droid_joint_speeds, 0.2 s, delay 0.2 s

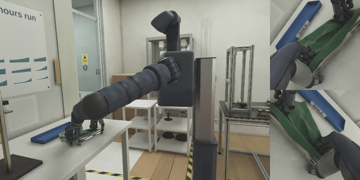R joints 67 16 -95 99 29 -82 92, 514 21 16, 0 0 -100, 100 -3 0, 36, tips 15 22 125, 21 73 125, 4 73 125, -12 74 122, -28 77 109. L joints 65 50 -88 99 56 -41 25, 558 175 16, 0 0 -100, -83 56 0, 36, tips 15 -22 125, 21 -74 125, 4 -71 126, -12 -74 121, -27 -77 109. Torso joints 786. Base. Camera 1 976 421, 26 -95 -14, -97 -26 -4

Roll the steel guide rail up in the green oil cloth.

[0.00, 0.00, 0.00, 0.00, 0.00, 0.00, 0.00, 0.78, 0.000, 0.016, 0.000, 0.000, -0.020, 0.000, 0.000, -0.017, 0.000, 0.000, -0.022, 0.000, 0.000, -0.016, 0.000, 0.01, -0.02, 0.00, -0.03, 0.02, 0.00, -0.02, 0.79, 0.000, -0.017, 0.000, 0.000, 0.015, 0.000, 0.000, 0.020, 0.000, 0.000, 0.013, 0.000, 0.000, 0.014, 0.000, 0.000, 0.000, 0.000, 0.00]
